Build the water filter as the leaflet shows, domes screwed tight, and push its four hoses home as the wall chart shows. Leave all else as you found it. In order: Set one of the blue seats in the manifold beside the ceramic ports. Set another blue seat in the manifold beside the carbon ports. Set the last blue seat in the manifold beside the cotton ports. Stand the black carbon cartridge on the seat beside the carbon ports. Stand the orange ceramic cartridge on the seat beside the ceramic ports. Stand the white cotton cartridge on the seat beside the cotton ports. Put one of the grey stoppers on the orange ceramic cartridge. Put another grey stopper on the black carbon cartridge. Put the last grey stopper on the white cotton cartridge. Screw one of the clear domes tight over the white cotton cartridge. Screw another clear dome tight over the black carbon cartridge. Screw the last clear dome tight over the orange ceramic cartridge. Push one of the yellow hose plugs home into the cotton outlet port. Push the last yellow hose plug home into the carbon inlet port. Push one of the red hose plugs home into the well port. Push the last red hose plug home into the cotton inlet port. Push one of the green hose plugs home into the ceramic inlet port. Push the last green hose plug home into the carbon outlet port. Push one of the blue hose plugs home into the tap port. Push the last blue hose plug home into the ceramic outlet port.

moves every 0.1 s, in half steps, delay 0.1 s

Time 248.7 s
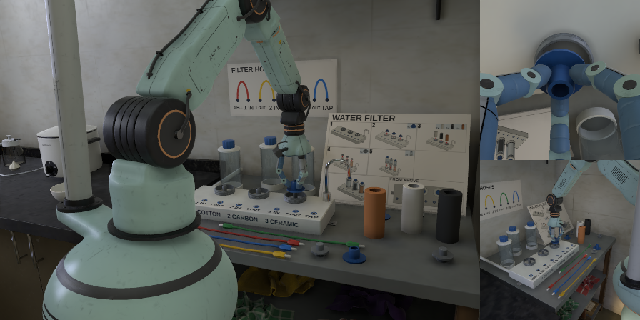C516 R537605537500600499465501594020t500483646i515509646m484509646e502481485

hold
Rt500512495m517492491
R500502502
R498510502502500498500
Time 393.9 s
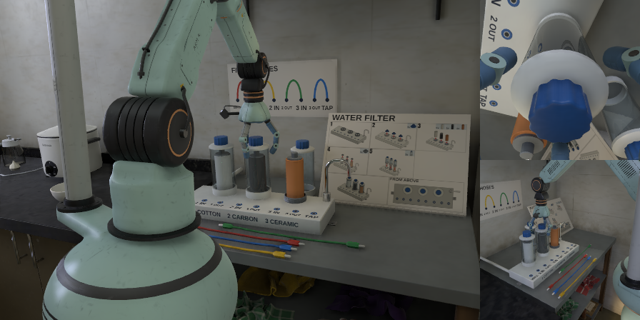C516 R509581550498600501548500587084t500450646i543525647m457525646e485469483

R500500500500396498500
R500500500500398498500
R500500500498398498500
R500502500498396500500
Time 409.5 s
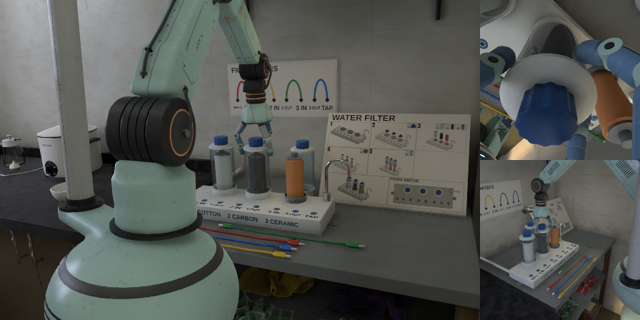C516 R511582552500600502596500473072t500448646i538504644m482538645e485470483

Ri512519502m471495500
Rt500499500i509518501m474491500
Rt500505500i501514501m487489500
Rt500506500i497506501m498492501
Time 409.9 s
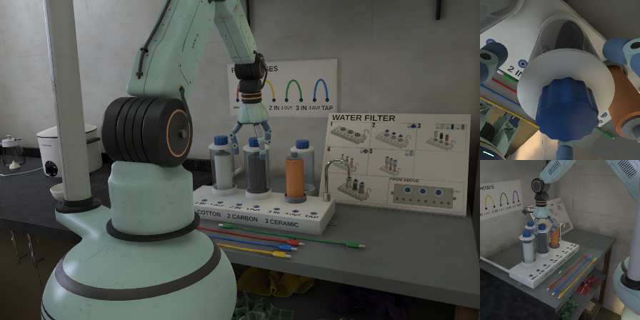C516 R508582551500600502595500470096t500444646i550524646m452532645e484469483

Ri495502501m503495502
Rm503497501
hold
Rm501499500
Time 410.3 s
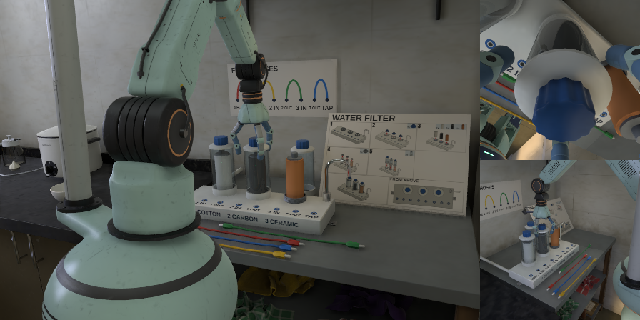C516 R508582551500600502595500469089t500448646i545526647m455527647e484469483

hold
hold
R500472500t500497500i503502500m497502500
R500442500
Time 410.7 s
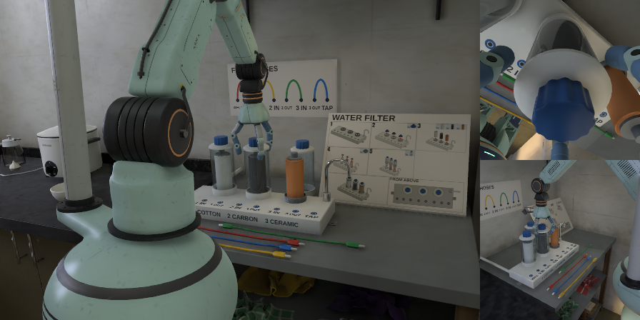C516 R509580551500600502595500469089t500447646i545526647m455526647e484468482

R500426500500498500500
R504428501500492500500
R520438515500472500500m499500500
R536452527498448500500
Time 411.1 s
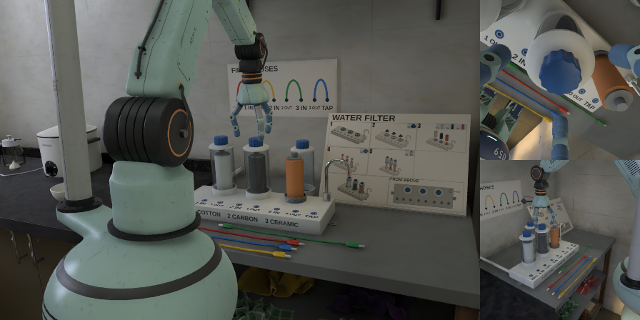C516 R510565552500600502598500479094t500445646i548528647m452528647e483464477

R549472537498428498500
R555484540498418498500
R555494540498414498500
R551500540498412498500
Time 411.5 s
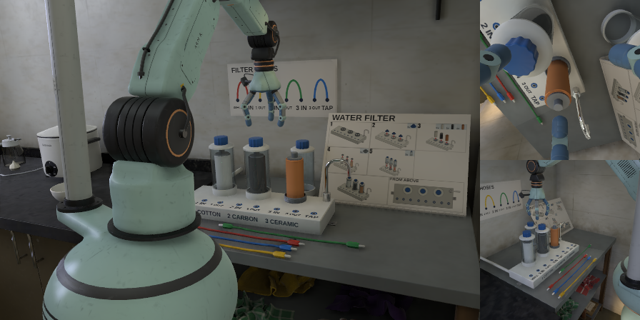C516 R521560560500600501593500537094t500445646i548528647m452528647e488471484

R549504537500412498500
R547508535500412498500
R547512535498412498500
R547516535499410496500
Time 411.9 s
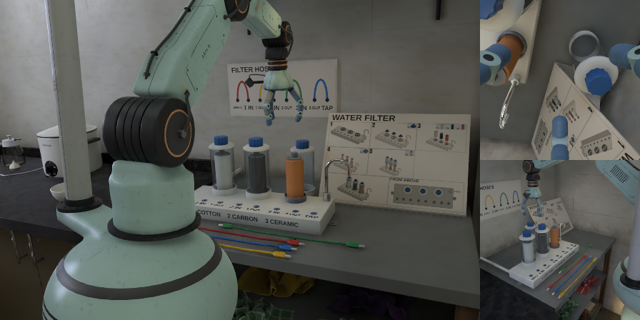C516 R532562568500600500551500586094t500445646i548528647m452528647e494482492

R547520535498410498500
R546526535498412498500
R547536535498414498500
R546544535498418498500
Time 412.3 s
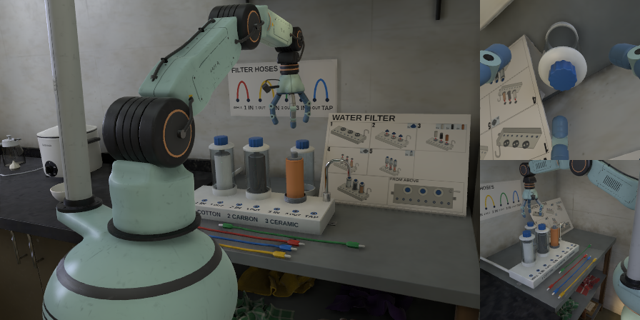C516 R542567576501600499487501599094t500445646i548528647m452528647e500500500

R536550527498432498500
R524546518500450498500
R511528510500472498500
hold
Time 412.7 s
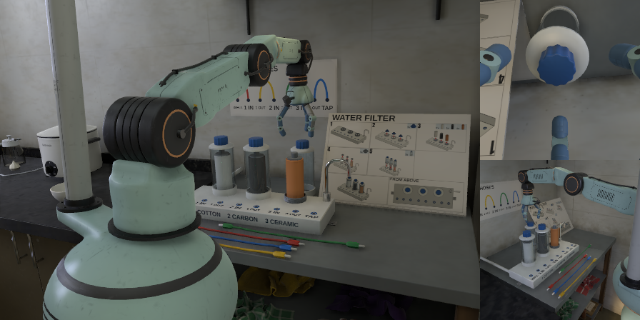C516 R547576580502600499451502587094t500445646i548528647m452528647e504516504

hold
hold
R502524500
R502546502
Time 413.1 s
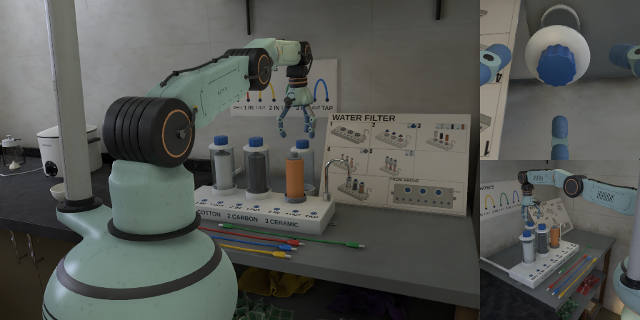C516 R548578580502600499450502587094t500445646i548528647m452528647e504519505

R502556500
R502554500
R502552500
R502548500
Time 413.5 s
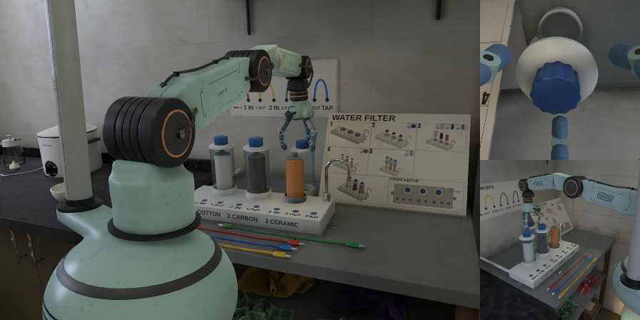C516 R548590580502600499450502587094t500445646i548528647m452528647e504521505

R502530500
hold
hold
hold
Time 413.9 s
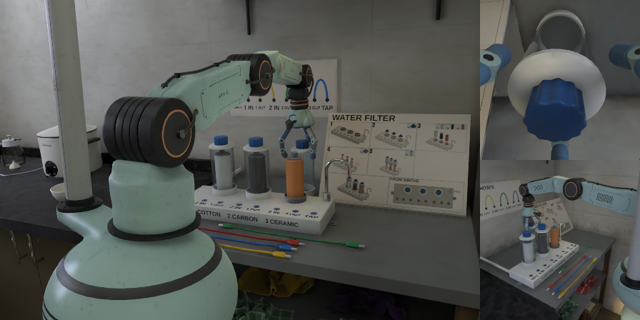C516 R548593580502600499450502587094t500445646i548528647m452528647e504522505

Rt500512500i490494500m510494500
hold
Rt500512500i490494500m510494500
Rt500500501i499500500m501500500
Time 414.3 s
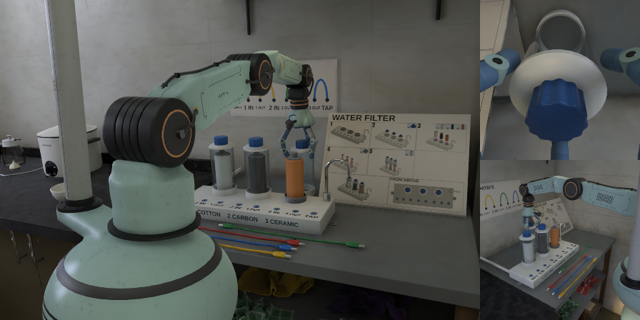C516 R548593580502600499450502587076t500454647i539523647m459524647e504522505

Rt500511498i487492497m515491497
Rt500523494i473484491m529482491
Rt500532489i463479483m538477483
Rt500531490i465480484
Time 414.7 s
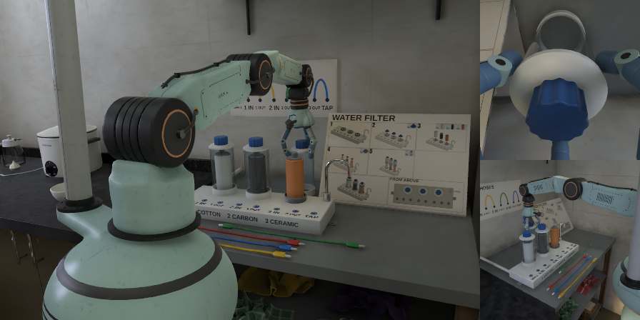C516 R548593580502600499450502587072t500456646i537521646m461523646e504522505

R500486500500498500500m537477484
R500462500500494500500
R499434496500488500500
R495412489500478500500
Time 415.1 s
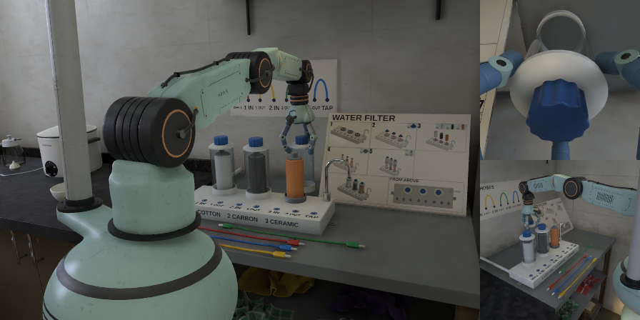C516 R548586580502600499446502584072t500456646i537522646m461524646e504519505

R495400481500470500500
R494396475500464500500
R491400466500460500500
R488404458498456500500
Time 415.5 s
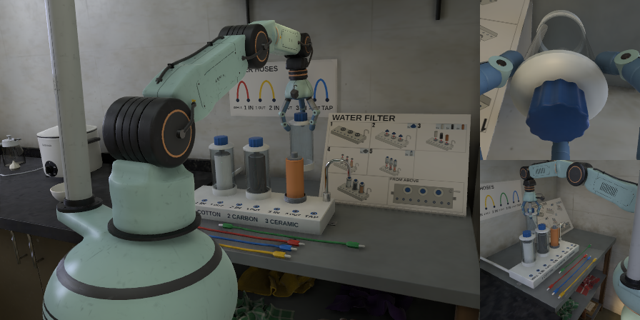C516 R547565575503600500426502568072t500456646i537522646m461524646e502500499

R483408447498456500500
R481418437500456500500
R476428426500456500500
R474440415498458500500i465480485m536476484
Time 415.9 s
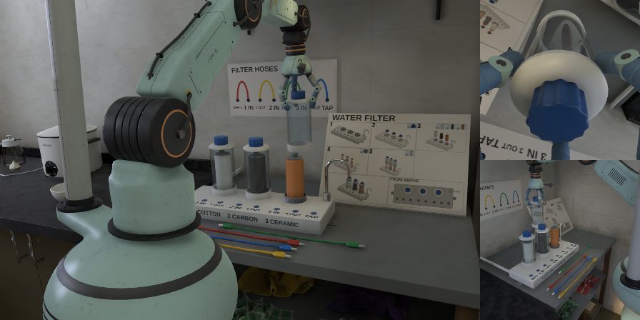C516 R543547562503600501408502540072t500456646i537522646m461524646e497478486

R472456411498462500500
R473472409498466502500
R475486418498474502500
R481496435500482500500
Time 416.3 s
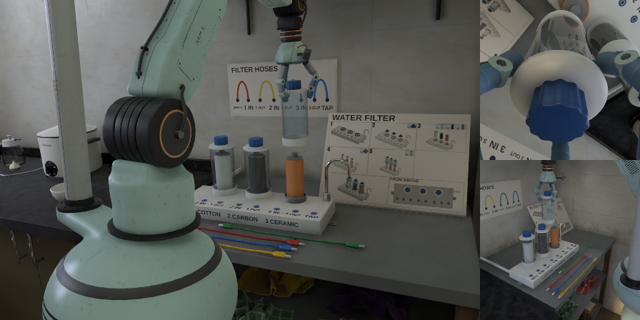C516 R537541543502600502401502515072t500456646i536522646m461523646e490462470

R488500460500490500500
R494500483
hold
R500500500498500500500
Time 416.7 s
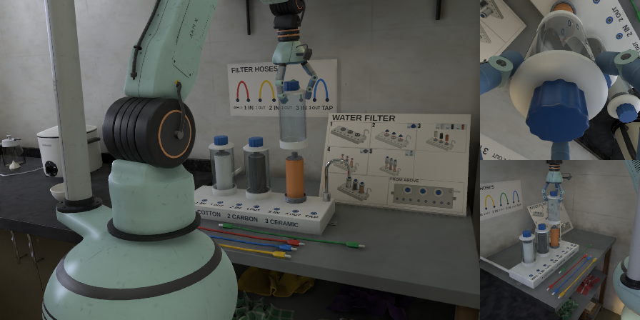C516 R535541537502600502401502511072t500456646i536522646m461523646e488458465

hold
hold
R500518500496500501500
R502538498494500501500
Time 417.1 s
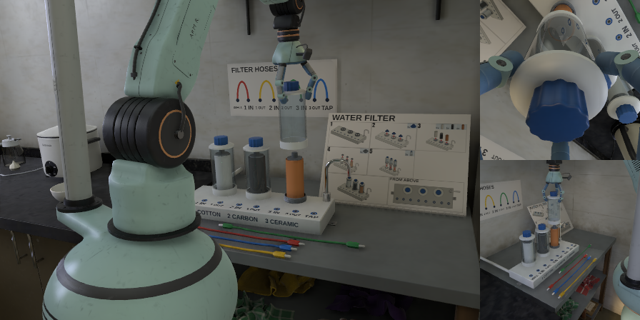C516 R535542537502600500401502511072t500456646i536522646m461523646e488459466

R502550498m536475484
R500552498
R500562498
R500574500
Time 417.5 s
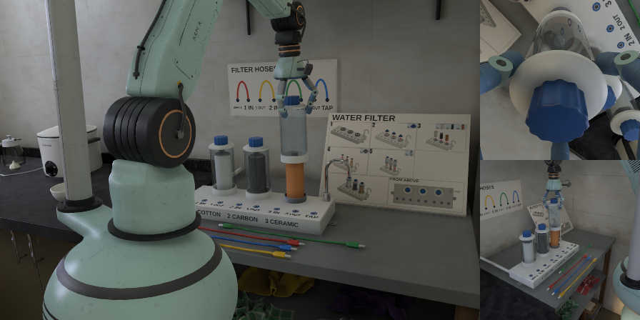C516 R536553537502600498401502510072t500456646i536522646m460523646e490461468

R500580500
R500580500
R500568500
R500552500
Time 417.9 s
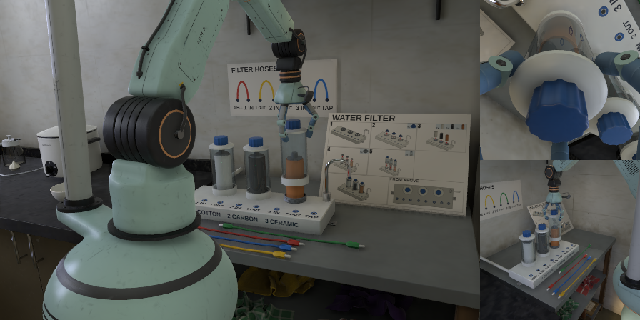C516 R536572537502600498401502511072t500456646i536522646m460523646e493466474

R500528500i467479485
hold
hold
hold
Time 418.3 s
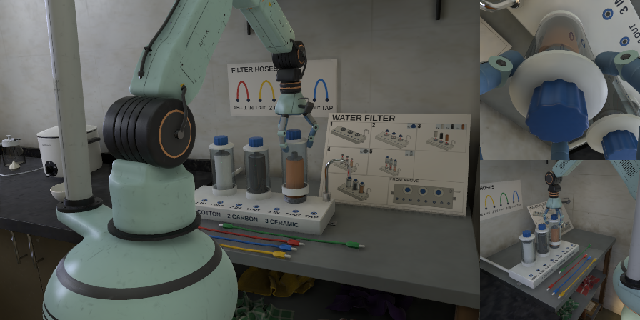C516 R536575537502600499401502511072t500456646i536522646m460523646e494467475

R500506500502500500500
R502514502
R502518502
R500516500502504500500
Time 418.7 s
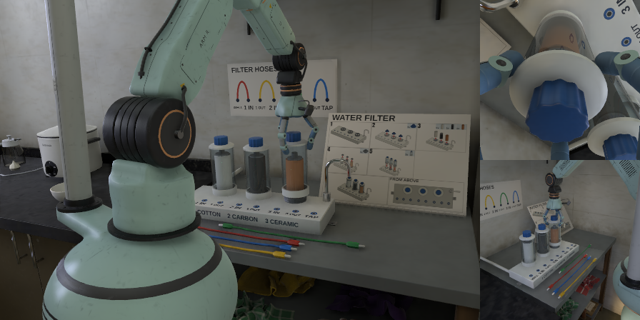C516 R536578537502600499401502511072t500456646i536522646m460523646e495468476

R500510500500526502500
R500502500500554502500
R500500500500580502500
R500500500500600502500
